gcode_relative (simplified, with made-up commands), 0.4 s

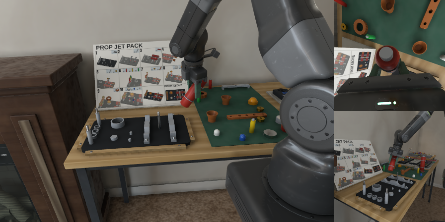R 554 118 900, 25 -8 -96, -93 -31 -22, 40. Camera -235 312 1229, 89 -9 -45, -13 -99 -4

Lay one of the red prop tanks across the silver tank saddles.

G91 G1 X-17.7 Y38.9 Z-0.4 A14.8 B3.6 C-3.4 S30.7
